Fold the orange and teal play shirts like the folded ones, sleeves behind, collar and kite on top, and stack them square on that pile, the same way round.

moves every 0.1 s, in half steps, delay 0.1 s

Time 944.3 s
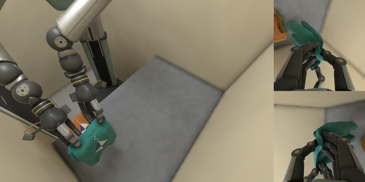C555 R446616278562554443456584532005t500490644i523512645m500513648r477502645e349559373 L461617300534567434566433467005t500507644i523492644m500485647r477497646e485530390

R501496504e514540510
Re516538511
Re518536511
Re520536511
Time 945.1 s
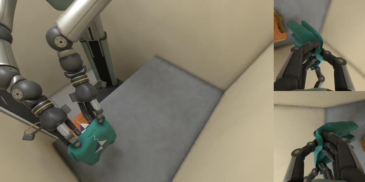C555 R446616278562554443456584533005t500490644i523512645m500513648r477502645e352575378 L461617300534567434566433467005t500507644i523492644m500485647r477497646e485529390

R500496502
hold
hold
hold
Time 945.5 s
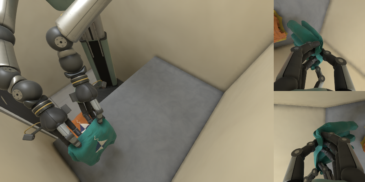C555 R446616278562554443456584532005t500490644i523512645m500513648r477502645e353577379 L461617300534567434566433467005t500507644i523492644m500485647r477497646e485530390

hold
Le505520497
Le522542502
Le530558503
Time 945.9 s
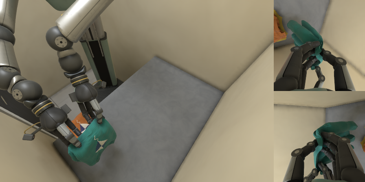C555 R446616278562554443456584532005t500490644i523512645m500513648r477502645e353577379 L461617300534567434566433467005t500507644i523492644m500485647r477497646e486531390

L502498502e526560502
L502498502e523562506
Le519564509
Le516566511
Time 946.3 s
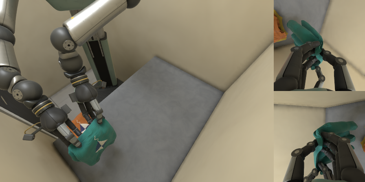C555 R446616278562554443456584532005t500490644i523512645m500513648r477502645e353577379 L461617300534567434566433466005t500507644i523492644m500485647r477497646e492543391

Le512564512
Le508562513
Le506562515
Le503562517
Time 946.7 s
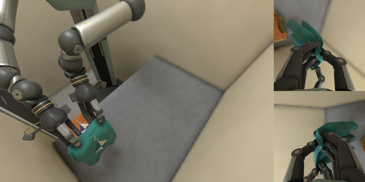C555 R446616278562554443456584532005t500490644i523512645m500513648r477502645e353577379 L461617300534567434566433466005t500507644i523492644m500485647r477497646e495556394

Le501556518
L499496504e499554518
L499496504e499552520
Le499548520
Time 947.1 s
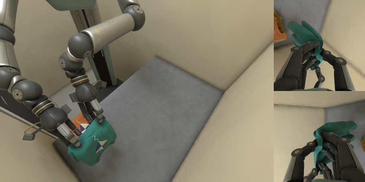C555 R446616278562554443456584532005t500490644i523512645m500513648r477502645e353577379 L461617300534567434566433466005t500507644i523492644m500485647r477497646e496570398

Le499542520
L499498504498500500500
Le499506504
hold
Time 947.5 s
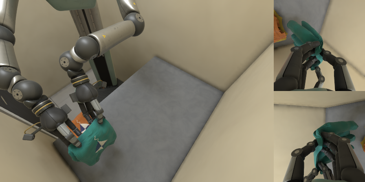C555 R446616278562554443456584532005t500490644i523512645m500513648r477502645e353577379 L461617300534567434566433467005t500507644i523492644m500485647r477497646e496579402

hold
hold
L499496504
hold
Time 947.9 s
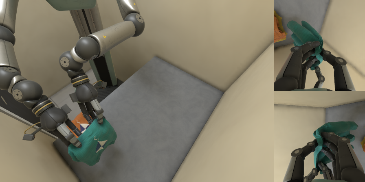C555 R446616278562554443456584532005t500490644i523512645m500513648r477502645e353577379 L461617300534567434566433467005t500507644i523492644m500485647r477497646e496580403

hold
hold
R499508504 L499506504
R499516504 L500516502
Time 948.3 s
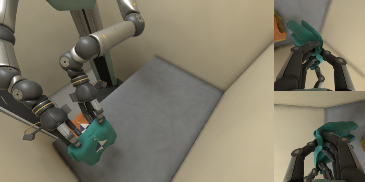C555 R446616278562554443456584532005t500490644i523512645m500513648r477502645e353577379 L461617300534567434566433467005t500507644i523492644m500485647r477497646e496579403

R499522504 L502522502
R500522502498498500500 L502522502
R500524502 L500524502
R497524504 L499524504
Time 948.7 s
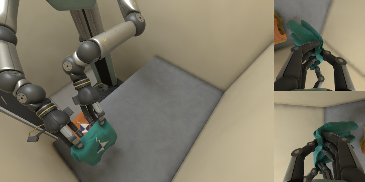C555 R446622278562554443456584532005t500490644i523512645m500513648r477502645e354578380 L461623299534567434566433467005t500507644i523492644m500485647r477497646e497579403

R499524504 L499524504
R497524504 L499524504
R497524504 L500524502
R499522504 L500522502
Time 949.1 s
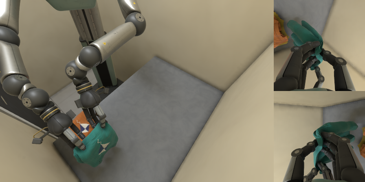C555 R446628278562554443456584532005t500490644i523512645m500513648r477502645e355580381 L461628300535567434566433467005t500507644i523492644m500485647r477497646e497579403

R499520504 L500520502
R499520504 L499520504
R499516504 L499518504
R498514502 L499516504
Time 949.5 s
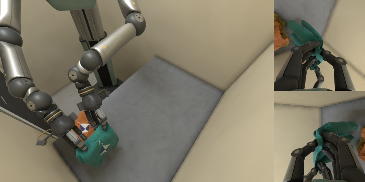C555 R446633278562554443456584531005t500490644i523512645m500513648r477502645e357581381 L461634299535567434566433467005t500507644i523492644m500485647r477497646e497579403

R496512501 L498512502
R497510506500500502500 L495510503
R490508511 L490508509
R485504516 L486506514
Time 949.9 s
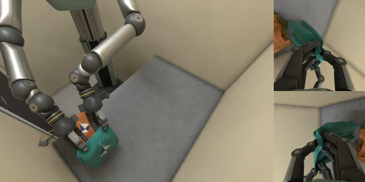C555 R446636278562555443455584532005t500490644i523512645m500513648r477502645e359581382 L461637299535567434566433467005t500507644i523492644m500485647r477497646e497579403

R477504518500502502500 L477504518
R472504522 L472504522
R472504524502500502500e474518510 L472506522500500502500
R472506524 L474504522
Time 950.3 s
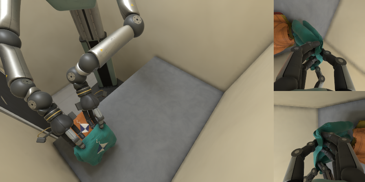C555 R441637282561555443454583532005t500490644i523512645m500513648r477502645e352585383 L456638303534567434566433467005t500507644i523492644m500485647r477497646e495581404

R476502520 L476504520
R477504518500500502500 L479504519
R479504517 L479504519
R479504517502502502500 L479504517
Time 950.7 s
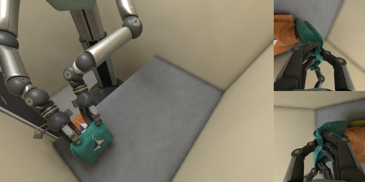C555 R435639285560557443453582533005t500490644i523512645m500513648r477502645e345588386 L451640307534567434567433467005t500507644i523492644m500485647r477497646e494584404

R481502517 L481504517
R481502515 L483504515
R483504515 L483504515
R484504514500500502500 L483504515
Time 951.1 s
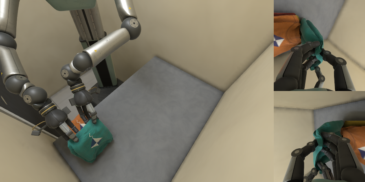C555 R431640289559558443453581534005t500490644i523512645m500513648r477502645e340590388 L447641310534567434567433467005t500507644i523492644m500485647r477497646e492585405

R486502514502500502500 L486502514
R486502514 L486502514
R486502512 L486502512
R488502510500502502500 L488502510
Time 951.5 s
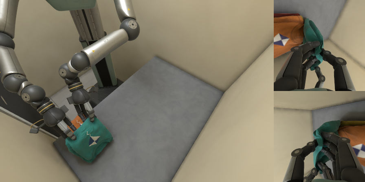C555 R428641291558559444452581534005t500490644i523512645m500513648r477502645e336591389 L443642312534567434567434467005t500507644i523492644m500485647r477497646e490587405

R493498507 L495500507
hold
R502498502
hold
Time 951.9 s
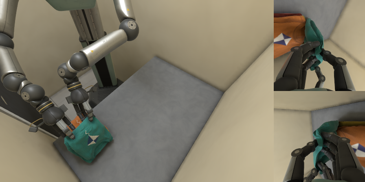C555 R426641292557559443452580535005t500490644i523512645m500513648r477502645e334592390 L442643313534567434567433467005t500507644i523492644m500485647r477497646e489587405

hold
hold
L499496504
hold
R495498505 L497500506
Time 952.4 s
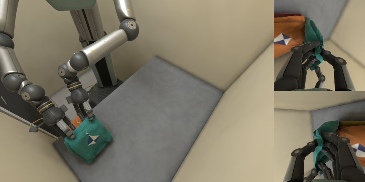C555 R427642292557559443452580535005t500490644i523512645m500513648r477502645e334592390 L442642313534567434567433467005t500507644i523492644m500485647r477497646e490587405

R490500511 L490502511502500500500
R486504514 L486504514
R483504515502500502500 L483504515
R481506515 L483506515
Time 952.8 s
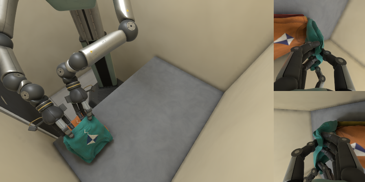C555 R424642293557559443451580535005t500490644i523512645m500513648r477502645e332592391 L440643315534568435567434466005t500507644i523492644m500485647r477497646e488588406

R483504515 L483506515
R483508517502502502500 L483506517500500502500
R481506515 L481506517
R481508515 L481508517
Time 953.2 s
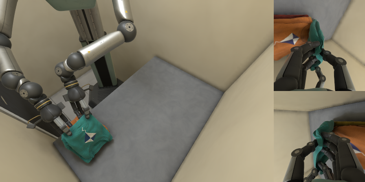C555 R420644296556561444450579536005t500490644i523512645m500513648r477502645e328593393 L436645318533568435567434466005t500507644i523492644m500485647r477497646e486590406

R481508517502500502500 L481510517502502500500
R481510517 L481510517
R481510515500500502500 L481510517
R483512517500500502500 L483512517
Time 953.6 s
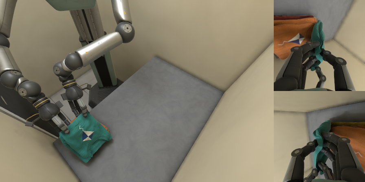C555 R416647299555562444449578537005t500490644i523512645m500513648r477502645e324594395 L431648321532569435567435465005t500507644i523492644m500485647r477497646e484591407

R481512517502502502500 L483512515
R483510515502502502500 L483510515
R484510514 L483512515
R484514514500500502500 L484512514
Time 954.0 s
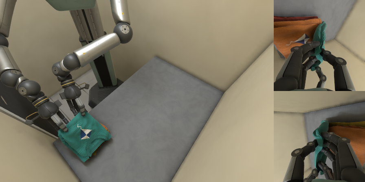C555 R412649302553564444449577538005t500490644i523512645m500513648r477502645e321594398 L427651324533569435567435465005t500507644i523492644m500485647r477497646e482592407

R486514514500500502500 L486512514
R488512514 L488512514
R488512514502502502500 L488512514500500502500
R488512512 L488512512
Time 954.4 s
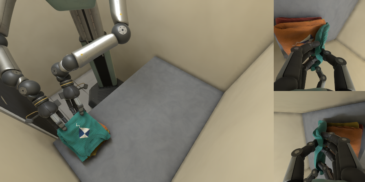C555 R408653305552564444448576538005t500490644i523512645m500513648r477502645e318595400 L424654326533569435567435465005t500507644i523492644m500485647r477497646e479593407

R488510510 L488512512
R492506509500500502500 L492508509
hold
R502498502
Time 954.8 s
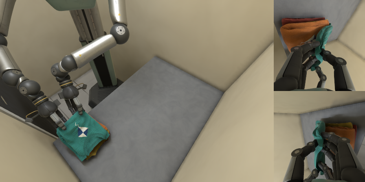C555 R406655306551565444447575539005t500490644i523512645m500513648r477502645e316595401 L421656328532569435567435465005t500507644i523492644m500485647r477497646e477593407

hold
hold
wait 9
R504498503
hold
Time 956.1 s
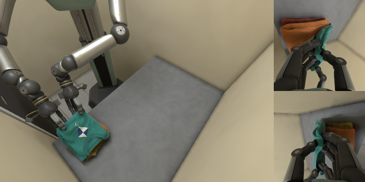C555 R406655306551565444447575539005t500490644i523512645m500513648r477502645e316595401 L421656328532569435567435465005t500507644i523492644m500485647r477497646e477593407

hold
Lm500510497
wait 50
R497500506 L499502506
R495504507 L496506510
R494508511 L494508511
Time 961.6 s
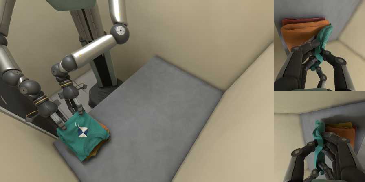C555 R406655307551565444447575539005t500490644i523512645m500513648r477502645e316596401 L421657328532569435567435465005t500507644i523492644m500485647r477497646e477593407

R494510513 L492508513
R492512513500500502500 L492510513
R492512513e503508509 L492512513
R492512513 L491514515
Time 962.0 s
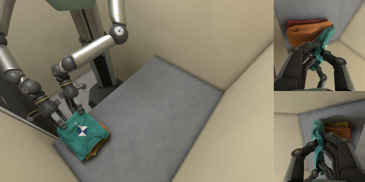C555 R404658309551566444446575539005t500490644i523512645m500513648r477502645e315596403 L419659330532569435567435465005t500507644i523492644m500485647r477497646e476594407

R492514513502502500500 L491514515502498500500
R490516511502502502500 L492516513
R492514511 L492514511
R492514511500500502500 L492514511
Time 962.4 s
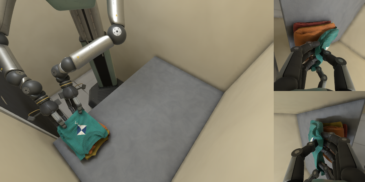C555 R402662311550567444446574540005t500490644i523512645m500513648r477502645e314597405 L417663332533570436568436465005t500507644i523492644m500485647r477497646e473595408

R494516511 L494514509
R494516509500500502500 L494514509
R495512507 L494514509
R495510507 L495512507
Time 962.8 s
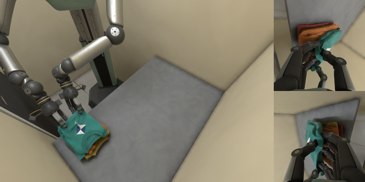C555 R400665312549567444445573540005t500490644i523512645m500513648r477502645e313598407 L415667334533569436568435465005t500507644i523492644m500485647r477497646e471595408

R497508506 L497508506
R499504504 L499504504
hold
R502498502502500502500 L502498502
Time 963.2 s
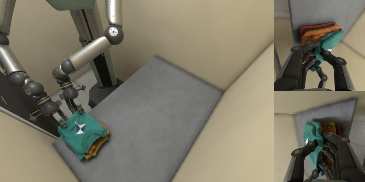C555 R399667313549567444445573540005t500490644i523512645m500513648r477502645e313599407 L414669334533570436568436465005t500507644i523492644m500485647r477497646e470595408

hold
R502496502500500500500
R502498502
hold
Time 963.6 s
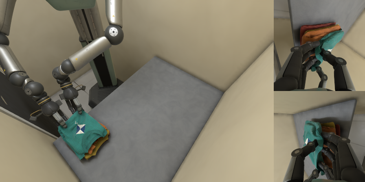C555 R399667313549568445445573541005t500490644i523512645m500513648r477502645e313598407 L414669334533570436568436465005t500507644i523492644m500485647r477497646e470595408

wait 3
R502496502t500509496i500499500m500491497r500498499 Lt500491495i500499500m500507497r500503498
Rt500497499i500507501m500501498r500510501 L501496504t500504499i500490502m500498499r500491500
R500494502t500482501i500515502m500513499r500519501 L501494504t500520501i500481502m500488500r500478501
Rt500477501i500517501m500517499r500522501 L502494502t500525501i500479502m500485500r500474501
R502494502t500478501m500517500r500521501 L502494502t500523501m500486500r500478500
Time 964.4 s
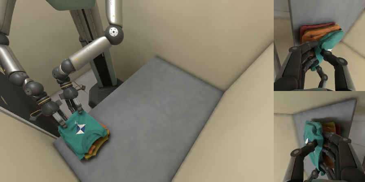C555 R399667313549568445445573541011t500487644i523518646m500516647r477510646e313598407 L414668335533570436568436465012t500512644i523484646m500482646r477490646e470595408

R501494504t500488500i500507500m500509500r500514500 L499494504t500513500m500492500r500488499
R499492506t500495500 L497494506m500497500r500495500
R497492508 L497494508r500499500
R492494509 L494494509
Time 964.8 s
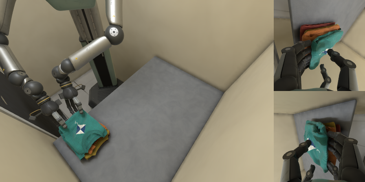C555 R399666313549568445445573541046t500467645i523530646m500531647r477530647e312598407 L414667335533570436568436465046t500532645i523470647m500469647r477469646e470596409

R492494511 L492494511
R490494513 L490494514
R490496514 L489496516
R487498516 L490496514
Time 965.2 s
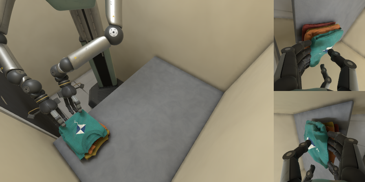C555 R397665315549568445445573541046t500467645i523531646m500531647r477531646e310597408 L412666337533570436568436465046t500533645i523469647m500469647r477469647e469596409

R487496518 L487496516
R487496518 L487496516
R487496516 L485496516
R485496516 L485496516
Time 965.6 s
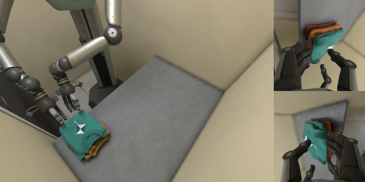C555 R394665318549568445445573541046t500467645i523531646m500531647r477531646e306597411 L409666340533570436568436465046t500533645i523469647m500469647r477469647e468597410

R487494516 L487496516
R488494514 L489496516
R490494514 L490494514
R492494513 L494494511
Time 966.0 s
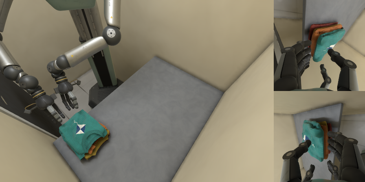C555 R391664321549568445445573541046t500467645i523531646m500531647r477531646e302595413 L406665343532570436568436465046t500533645i523469647m500469647r477469647e466598411

R496494510 L496494510
R501494506 L499494508
hold
hold
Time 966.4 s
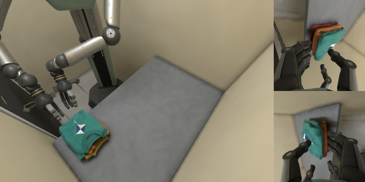C555 R390663323549568445445573541046t500467645i523531646m500531647r477531646e301595414 L404665345533570436568436465046t500533645i523469647m500469647r477469647e465599411

hold
hold
R501492504t500498500i500502500m500502500r500502500 L506486503498502500500t500502500i500497500m500498500r500498500
R501482504498500500500t500495500i500506500m500505500r500505500 L511474506498504500500t500505500i500494500m500494500r500494500
R503476507t500491500i500509500m500508500r500508500 L519464507500506502500t500509500i500491500m500491500r500491500
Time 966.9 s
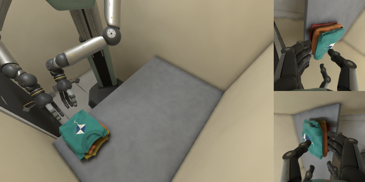C555 R389662323549568445445573541047t500467645i523531646m500532647r477532646e300595414 L405663345532569435567435464048t500534645i523468647m500468647r477468647e466599411

R505472509498500498500t500489500i500511500m500511500r500511500 L521458508500508502500t500511500i500489500m500489500r500489500
R505470509498502498500t500488500i500512500m500512500r500512500 L525456508500508500500t500512500i500488500m500488500r500489500
R505468509498502498500t500487500i500512500m500512500r500512500 L529456509500510498500t500513500i500488500m500488500r500488500
R507466509496500497500t500488500i500511500m500511500r500511500 L531462509498510500500t500512500i500489500m500489500r500489500
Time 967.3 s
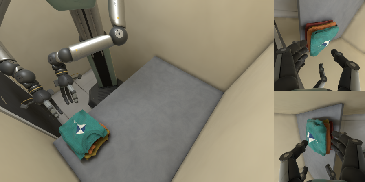C555 R390656324549566443446574540070t500456645i523544647m500544647r477544647e298593415 L409654346528569434566436460071t500545645i523456647m500456647r477456647e475599412

R507462507496500497500 L535466508498510500500t500508500
R509460508497500495500 L541470507498512498500
R509458508497500493500 L546472506499512496500
R511460510497500493500 L550474504499512494500
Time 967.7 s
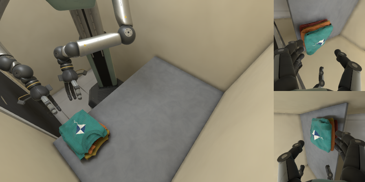C555 R391649326551563442449577539088t500446645i523552647m500552647r477552647e296591416 L417647347522569431561435455088t500554645i523447647m500447647r477447647e485600415

R511460510495500495500 L552474505501512494500
R513458508495500495500 L556476503501512496500
R513458506495502493500 L561478502499514496500
R515460507495502493500 L563480500499514496500
